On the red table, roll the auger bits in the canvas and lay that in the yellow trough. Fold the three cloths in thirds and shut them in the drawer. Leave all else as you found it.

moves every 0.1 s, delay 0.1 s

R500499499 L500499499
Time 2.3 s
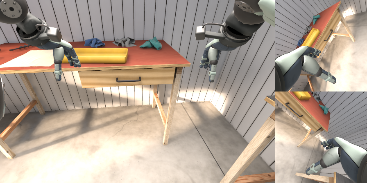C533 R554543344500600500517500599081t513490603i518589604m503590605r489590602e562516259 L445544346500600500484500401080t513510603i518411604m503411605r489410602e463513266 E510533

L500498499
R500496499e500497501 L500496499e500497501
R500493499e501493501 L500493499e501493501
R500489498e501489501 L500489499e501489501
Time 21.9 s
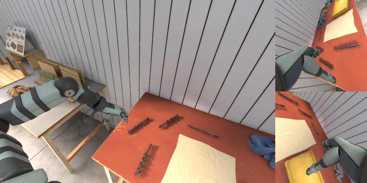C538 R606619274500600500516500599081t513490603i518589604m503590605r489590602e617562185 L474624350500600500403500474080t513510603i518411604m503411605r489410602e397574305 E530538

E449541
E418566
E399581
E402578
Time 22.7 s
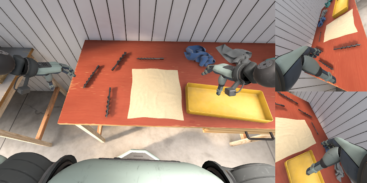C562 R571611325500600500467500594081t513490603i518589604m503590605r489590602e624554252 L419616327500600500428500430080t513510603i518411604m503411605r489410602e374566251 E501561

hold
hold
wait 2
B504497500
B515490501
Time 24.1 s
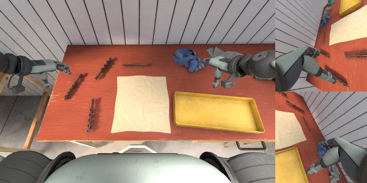C563 R569611324499600500466500594081t513490603i518589604m503590605r489590602e622554250 L417616325499600500429499430080t513510603i518411604m503411605r489410602e371567246 E500562

hold
hold
hold
hold
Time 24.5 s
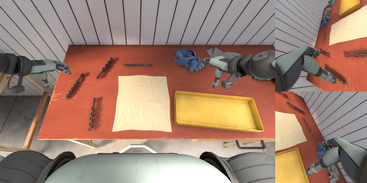C562 R570610326500600501466499594081t513490603i518589604m503590605r489590602e624554255 L418616327500600500429500430080t513510603i518411604m503411605r489410602e374566251 E500562

hold
hold
hold
hold
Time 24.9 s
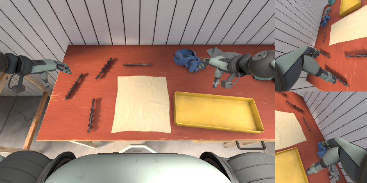C562 R570611326500600500466500594081t513490603i518589604m503590605r489590602e623554253 L417616326500600500429500430080t513510603i518411604m503411605r489410602e373566249 E500562

hold
R501504500e499503501 L501504500e500503501
R501511500e500510501 L501511500e500510501
R500517499e500517501 L500517499e500517501
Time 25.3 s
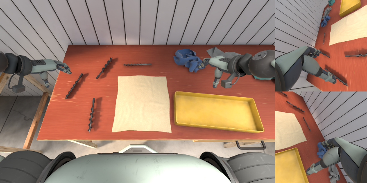C562 R570611326500600500466500594081t513490603i518589604m503590605r489590602e623555253 L418616326500600500429500430080t513510603i518411604m503411605r489410602e373567250 E500562

R500518498e500518501 L500518498e500518501
R500512498e500514500 L500512498e500514501
hold
hold
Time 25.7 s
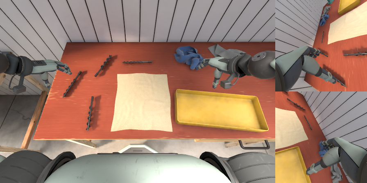C562 R570611326500600500466500594081t513490603i518589604m503590605r489590602e624555253 L418616326500600500429500430080t513510603i518411604m503411605r489410602e373567250 E500562

hold
hold
R497502505t500501500i500499500m500499500r500499500 L503505496500503500500t500499500i500501500m500501500r500501500
R493504512501501500500t500504501i500496501m500495500r500496500 L507511492500507500500t500496501i500504501m500504500r500505500
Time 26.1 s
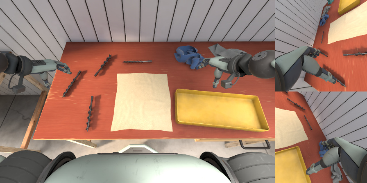C562 R570611326500600500466500594081t513490603i518589604m503590605r489590602e623554254 L418616326500600500429500430080t513510603i518411604m503411605r489410602e373567250 E500562

R489506519502501501500t500507501i500493501m500492500r500492500 L511517487500512500500t500493501i500507501m500508500r500508500
R487507523503502501500t500510501i500491501m500490500r500490500 L513520484500514500500t500490501i500509501m500510500r500510500
R486507525503502501500t500511500i500489500m500489500r500489500 L514522483500515500500t500489500i500511500m500511500r500510500
R486507525503502501500t500511500i500489500m500489500r500489500 L515522483500516500500t500489500i500511500m500511500r500511500
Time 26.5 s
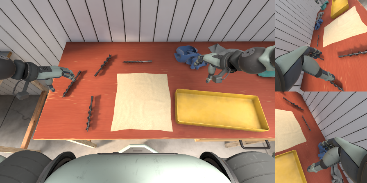C562 R565614335499600503468497595069t513498605i518580606m503580605r490581602e619548263 L422624321500600500418500443069t513502605i518420606m503419605r490419602e373569249 E500562

R486507525503501501500t500511500i500489500m500489500r500489500 L516522482500516500500t500490500i500510500m500511500r500511500
R486507525503501501500t500506500i500498500m500498500r500494500 L515521483500515500500t500489500i500505500m500504500r500506500
R486507525503502501500t501519498i500491499m500495499r500495500 L515521483500515500500t500498500i500500499r500501500
R486507525503502501500t500502500i500498500m500498500r500499500 L515522483500516500500t500499500i500502500m500502500r500501500
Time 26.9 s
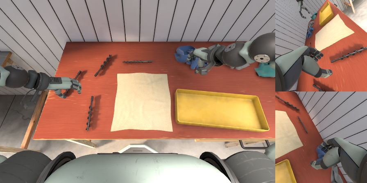C562 R560617346498600506470493595048t513510605i518570606m503571605r490569602e612544274 L428633314500600500407500463046t513489605i518430605m503430605r490430602e374569251 E500562

R487507525504502501500t500506500i500496500m500497500r500498500 L515522483500516499500t500489499i500508500m500505500
R487507525504502501500t499495500i500501500m500498500 L515521483500515499500t500499500i500502500m500501500
R488507523503502501500t500497500 L514520484500514500500t500501500m500501500
R489506520502501501500m500499500 L512518486500512500500i500497500
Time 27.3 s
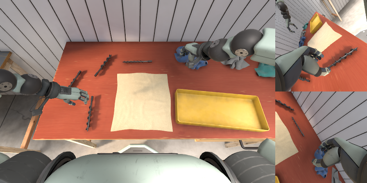C562 R554620357497599511473489596040t513515604i518566605m503568605r490568602e605544283 L435642307500600500401500484039t513485604i518434605m503432605r490431602e375568256 E500562

R491504516502501501500 L510514489500510500500t500503500
R494503510t500499500 L507509491500507500500
R497501505 L504504494
hold
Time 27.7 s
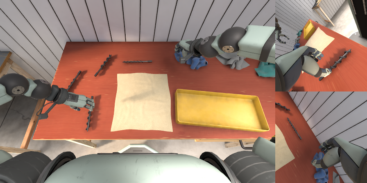C562 R551622363497599513474487596042t513513604i518567605m503567605r490567602e601545288 L438648303500600500400500497044t513489605i518432605m503432605r490431602e376567259 E500562

hold
hold
hold
hold
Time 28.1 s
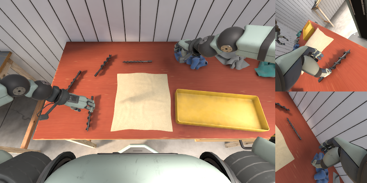C562 R550622363497599513474487596042t513512604i518567605m503567605r490567602e601545288 L438648303500600500400500497044t513489604i518432605m503432605r490431602e376567259 E500562

L501500500
R502499499 L501500500
hold
hold
hold
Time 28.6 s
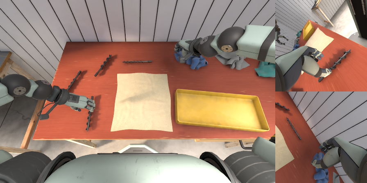C562 R551622363497599513474487596042t513512604i518567605m503567605r490567602e601545288 L438648304500600500400500497044t513489604i518432605m503432605r490431602e376567260 E500562

L500504499
L500510499
L500517499500501500500
L501520499
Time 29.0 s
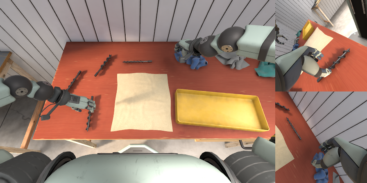C562 R551622364497599513474487596042t513512604i518567605m503567605r490567602e601545288 L438652304500600500400500498044t513489604i518432605m503432605r490431602e376568262 E500562

L501520499
L501518499501500500500
L500514499
L500510498
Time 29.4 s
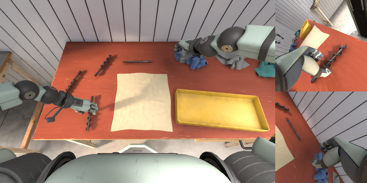C562 R551622363497599513474487596042t513512604i518567605m503567605r490567602e601545288 L438660304500600500400500498044t513489604i518432605m503432605r490431602e378569265 E500562

hold
L501501499
hold
hold
L500500499
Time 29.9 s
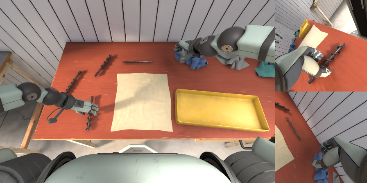C562 R551622363497599513474487596042t513512604i518567605m503567605r490567602e601545288 L439661304500600500400500498044t513489604i518432605m503432605r490431602e378569266 E500562

L500501499
L500502499
L500502499
L500503499
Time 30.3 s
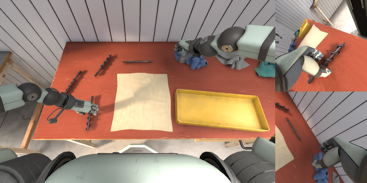C562 R551622363497599513474487596042t513512604i518567605m503567605r490567602e601545288 L438662304500600500400500498044t513489604i518432605m503432605r490431602e378570266 E500562

L500503499
L501503499
L501502498
L501502498
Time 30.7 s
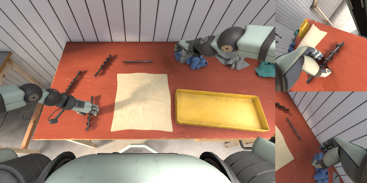C562 R551622363497599513474487596042t513512604i518567605m503567605r490567602e601545288 L438664303500600500400500498044t513489604i518432605m503432605r490431602e378570267 E500562

L500502499
L500503499
L500503499
L500499499
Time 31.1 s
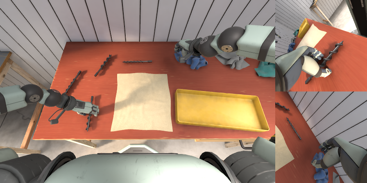C562 R551622364497599513474487596042t513512604i518567605m503567605r490567602e601545288 L438664304500600501400500498044t513489604i518432605m503432605r490431602e378570268 E500562

Lm500499500
hold
hold
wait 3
Lt500496500i500504500m500504500r500504500
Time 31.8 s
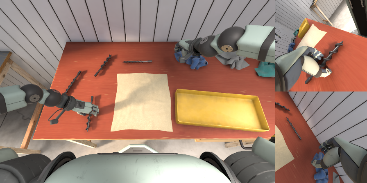C562 R551622363497599513474487596042t513512604i518567605m503567605r490567602e601545288 L438664303500600500400500498045t513489604i518432605m503432605r490431602e378570268 E500562

Lt500495500i500505500m500505500r500505500
Lt500495500i500505500m500505500r500505500
Lt500496500i500505500m500505500r500505500
Lt500496500i500505500m500505500r500505500
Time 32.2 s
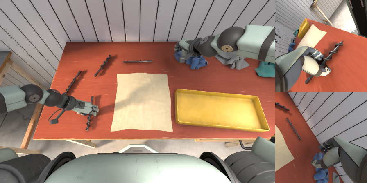C562 R551622363497599513474487596042t513512604i518567605m503567605r490567602e601545288 L438664303500600500400500498035t513485605i518438605m504437605r490436602e379570268 E500562

Lt500496500i500505500m500505500r500505500
Lt500496500i500505500m500505500r500505500
Lt500496500i500505500m500505500r500505500
Lt500495500i500505500m500505500r500505500
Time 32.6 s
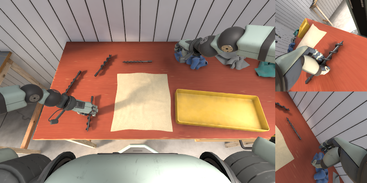C562 R551622363497599513474487596042t513512604i518567605m503567605r490567602e601545288 L438664303500600500400500498024t513481605i518444605m504443605r490443602e379570268 E500562

Lt500495500i500505500m500505500r500505500
Lt500495500i500505500m500505500r500505500
Lt499500500i500501500m500505500r500505500
Lt500494498i500503499m500501499r500501500
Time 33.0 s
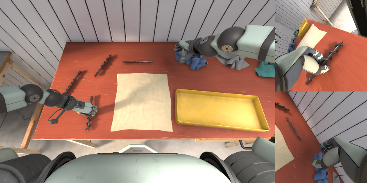C562 R551622363497599513474487596042t513512604i518567605m503567605r490567602e601545288 L438664303500600500400500498019t513479605i518447606m504448606r490448603e378570268 E500562

Lt501487496i500506497m500502498r500502499
Lt501480494i500509497m500503498r500503499
Lr500503499
Lt501488496i499509497m500503499
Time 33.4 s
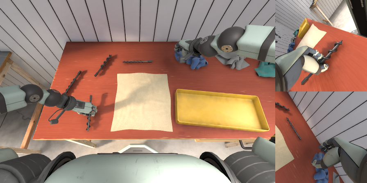C562 R551622363497599513474487596042t513512604i518567605m503567605r490567602e601545288 L438664303500600500400500498003t513467602i518452604m504450604r489450602e379570268 E500562

L501499499t500495499i499508497m500503499r500502500
Lt500498500i499507498
hold
Lt501495499i500506498m500502500r500502500
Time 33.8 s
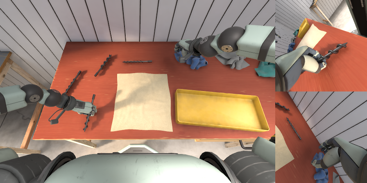C562 R551622363497599513474487596042t513512604i518567605m503567605r490567602e601545288 L438664303500600500400500498000t513466602i517455604m504453603r489452602e379570268 E500562

Li500507498
Lt501494498m500502500
Lr500502499
Lt501493498i500508497
Lm500501500
L500499498
Lt501492498i499508497m500501500
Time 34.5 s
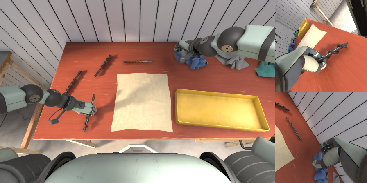C562 R551622363497599513474487596042t513512604i518567605m503567605r490567602e601545288 L439664303500600500400500498000t513466602i518455604m504456603r489454601e379570268 E500562

hold
hold
Lt501494498i499506498
Lt500499500i500501500
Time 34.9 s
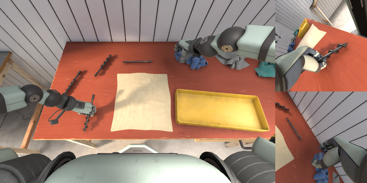C562 R551622363497599513474487596042t513512604i518567605m503567605r490567602e601545288 L438664303500600500400500498000t513465602i517456604m504456603r489455601e378570267 E500562

Lt500502500i500499500m500499500r500499500
Li501498500r500498500
Lt500502500m500498500
Li500498500m500498500r500498500
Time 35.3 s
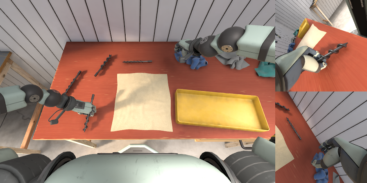C562 R551622363497599513474487596042t513512604i518567605m503567605r490567602e601545288 L438664303500600500400500498000t512467603i518454604m504455603r489453601e378570267 E500562

Lt501504500i500496500m500496500r500496500
Lt501510501i500490500m500490501r500490501
Lt501516501i500485501m500487502r500488501
Lt500516501i500487501m500486502r500489501
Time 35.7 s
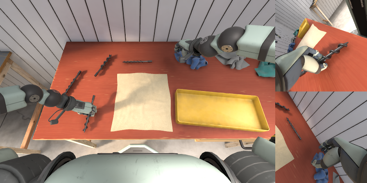C562 R551622363497599513474487596042t513512604i518567605m503567605r490567602e601545288 L438664303500600500400500498013t513474603i518447604m503449604r489446602e378570267 E500562

Lt500513501r500491500
Lt500506500
Lt500500501m500498500r500497500
Lt500497500
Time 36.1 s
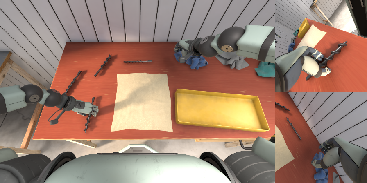C562 R551622363497599513474487596042t513512604i518567605m503567605r490567602e601545288 L438664303500600500400500498038t513488604i518437605m503437605r489435602e378570267 E500562

Lm500499500
Lr500501500
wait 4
L500498496500502501500
L500497494499504501500t499500500
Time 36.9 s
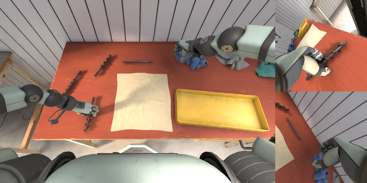C562 R551622363497599513474487596042t513512604i518567605m503567605r490567602e601545288 L438664303500600500400500499036t513485604i518437605m503436605r489436602e378570267 E500562

L499497492499506500500
L499497492500506500500
L499498494500504500500
hold
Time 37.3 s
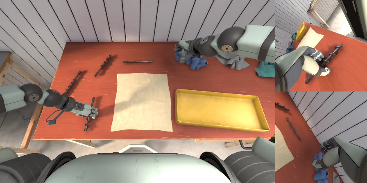C562 R551622363497599513474487596042t513512604i518567605m503567605r490567602e601545288 L438663300500600500400500507036t512485604i518437605m503436605r489436602e378569267 E500562

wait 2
Lt500497500i500503500m500504500r500504500
Lt500493500i500507500m500507500r500507500
Lt500490500i500510500m500510500r500510500
Lt500496500i500505500m500505500r500505500
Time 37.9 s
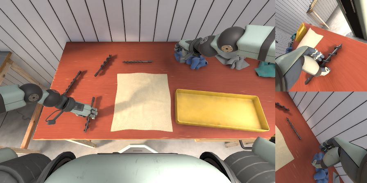C562 R551622363497599513474487596042t513512604i518567605m503567605r490567602e601545288 L438663300500600499400500507027t512481604i518441605m503441605r489441602e378569267 E500562

Lt500496500i500505500m500505500r500505500
Lt501498499i500501499m500501499r500505500
Lt501493498i500503499m500502499
Lt501491498i499503499r500502500
